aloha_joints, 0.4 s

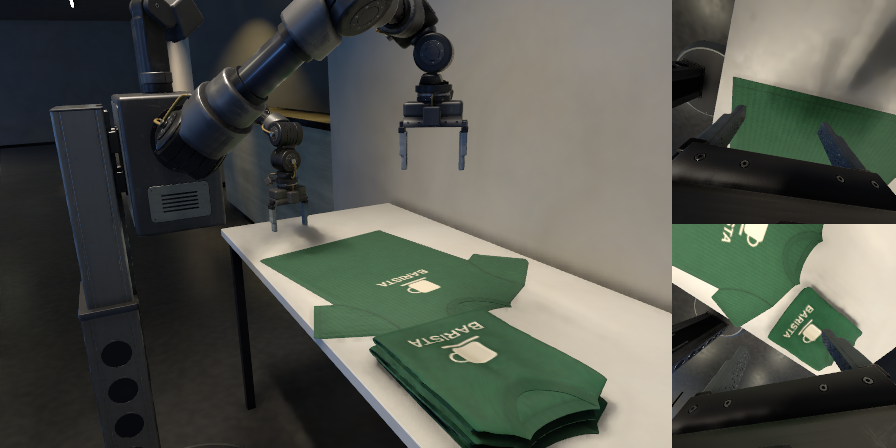R joints 140 37 -133 98 -77 36 -91, 513 -365 382, 0 0 -100, 78 -63 0, 101. L joints 100 42 -119 123 -67 -6 88, 428 289 107, 0 0 -100, 98 18 0, 101. Torso joints 764. Base. Camera -78 -1207 555, 39 88 -28, 91 -42 -4
[1.741, 0.739, -2.077, 2.139, -1.171, -0.096, 1.528, 0.92, 2.441, 0.649, -2.325, 1.702, -1.343, 0.633, -1.594, 0.92, 0.764, 0.000, 0.000, 0.000]

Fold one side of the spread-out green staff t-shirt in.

[1.726, 0.736, -2.080, 2.134, -1.167, -0.114, 1.526, 0.88, 2.343, 0.674, -2.268, 1.742, -1.311, 0.544, -1.234, 0.88, 0.764, 0.000, 0.000, 0.000]
